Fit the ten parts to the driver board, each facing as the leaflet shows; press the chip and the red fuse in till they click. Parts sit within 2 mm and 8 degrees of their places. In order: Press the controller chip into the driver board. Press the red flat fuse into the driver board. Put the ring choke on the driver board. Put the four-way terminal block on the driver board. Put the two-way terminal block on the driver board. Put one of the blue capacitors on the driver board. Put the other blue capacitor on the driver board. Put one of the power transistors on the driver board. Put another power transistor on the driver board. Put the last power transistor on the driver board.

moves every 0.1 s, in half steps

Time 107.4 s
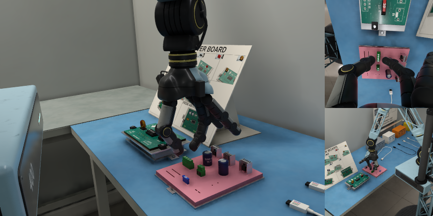C516 R511560396499600500587501549018t500478676i530624657m500519678r470624658e486385356

hold
hold
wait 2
R498506499
R498512499
R498520499
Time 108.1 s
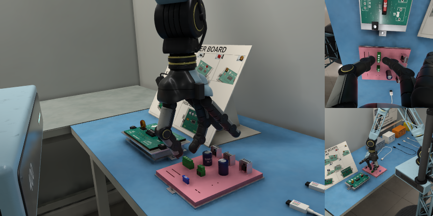C516 R511562396499600499587501549018t500478676i530624657m500519678r470624658e486386358

R499524502501502498500
R500524500
R500522500
R500514500
R500508500t500502500m500498500
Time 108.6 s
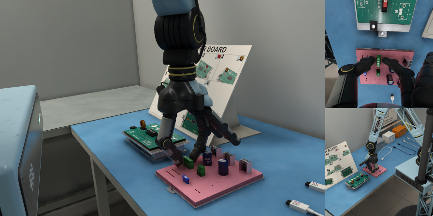C516 R511567396500600500587500548018t500478676i530624657m500519678r470624658e488389362

R500504500t500506500m500495500
Rm500495500
Rt500506500m500495500
Rt500503500m500495500
Rt500503498i500499501m500496498r500500499
R500498500t500503498i500496503m500495497r500497502
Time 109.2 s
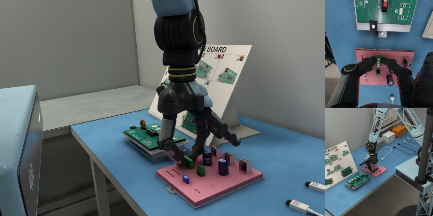C516 R511567396500600500587500549008t500483677i530624657m500515679r470623659e488390363

R498490499i500495504r500496503
R499476498i500495504m500496498r500498501
R501456498500498500500i500493506r500501499
R500444500500496500500
R497450503499484502500
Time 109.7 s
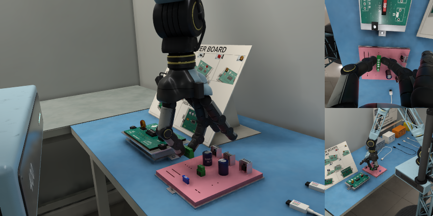C516 R511559396500600500587500550008t500483676i530616665m500515678r470613667e484385356

R494466507499468502500i500501499r500504497
R493484510500446500500
R485496515500424500500
R478500519500408500500
R474500524500398500500
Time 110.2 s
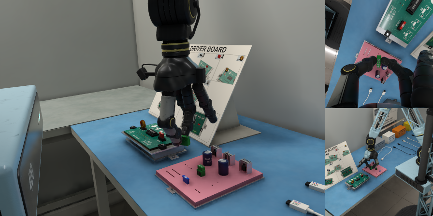C516 R508555399500600500548500588008t500483676i530613667m500515678r470616665e485383351

R469500529500394500500
R468500532499394502500
R468500532499394502500e536514491
R466500532502394501500e537516494
R464500531502396501500
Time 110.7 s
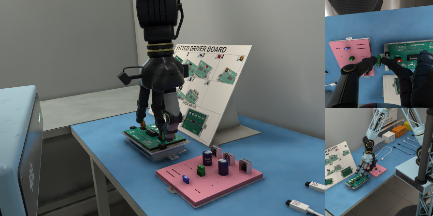C516 R499555407500600500454500589008t500483676i530613667m500515678r470616665e493386350

R465500534500396500500
R466500532500394500500
R468500532500394500500
R471500529499396502500
R474500526499398502500
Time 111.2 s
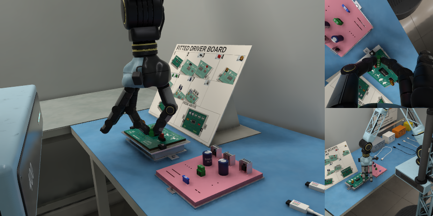C516 R490555416500600499401501512008t500483676i530613667m500515678r470616665e503391350

R480504519502408501500
R484508512502424501500
R489514509502448501500
R494520507500468500500
R498518501500486500500
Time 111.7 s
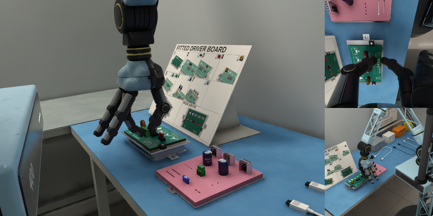C516 R487558419500600500412500453008t500483676i530613667m500515678r470616665e511398352

R500512500500496500500
hold
R500502500
hold
hold
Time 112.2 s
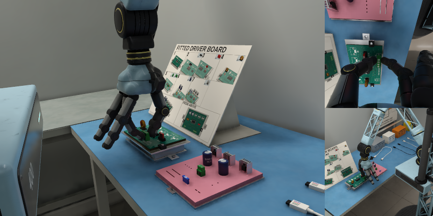C516 R487559419500600500412500452008t500483676i530613667m500515678r470616665e511399353

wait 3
R501500498500498500500
R501504498502498501500
R501506498
R501508498
R500506500501500498500
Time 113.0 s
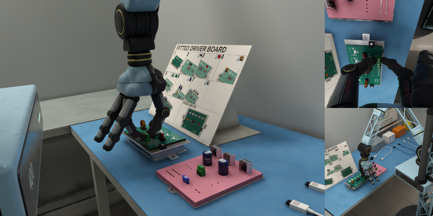C516 R487561419500600501413500451008t500483676i530613667m500515678r470616665e512399353

R500506500
hold
R501504498
R501504498
R500504500
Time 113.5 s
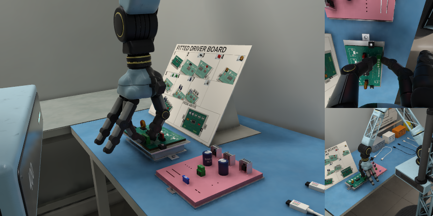C516 R487562419501600501413501451008t500483676i530613667m500515678r470616665e511400355

R500504500
hold
R500500500
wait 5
Rt500502499m500496499r500501499
Rt500501500i500501499m500498500
Rt500499500i500501500m500501500r500501500
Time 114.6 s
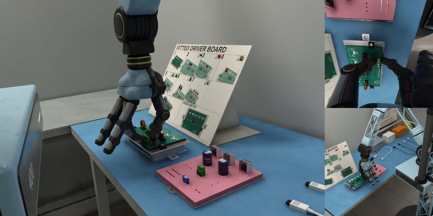C516 R487562419501600501413501451008t500483676i530613667m500515678r470615666e511400355

Ri500501499
Rt500499500
Rt500499500i500500501m500501500r500501500
Rt500498500i500498502m500502500r500499501
Ri500499500r500500501
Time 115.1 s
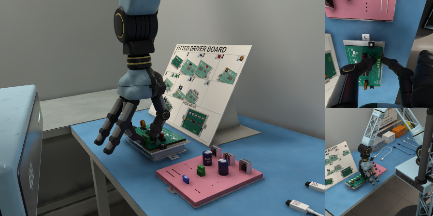C516 R487562419501600501413501451012t500482676i530611668m500517678r470616664e511400355

Ri500503498m500501500r500501500
R498494499t500499500i500507495r500506495
R499484498t500499500i500510492r500507494
R501474498t500496500i500506495m500503500r500505495
R502466499500502500500i500505496
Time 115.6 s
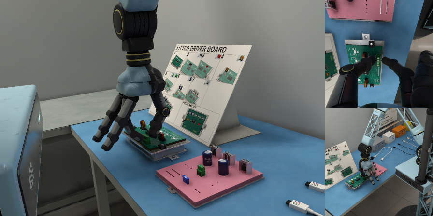C516 R487559419501600501413501451016t500479676i530615665m500518678r470619662e510398353

R508472494500516500500i500506495m500503500r500505496
R516484482499534502500i500505496r500506494
R531496465499554502500i500505496
R546500447500572500500i500505496r500505496
R557500433500582500500i500505496r500503497
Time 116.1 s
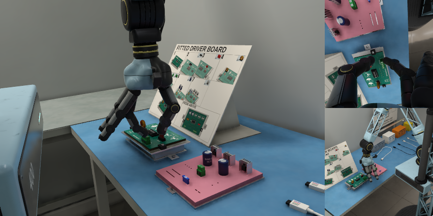C516 R493556412501600501401501486021t500477676i530621661m500521678r470620661e506392346

R566498423499586502500i500504496
R572498421499586502500r500505496
R570500420498586499500r500503497
R563504426498584499500
R558508433500582500500r500505496
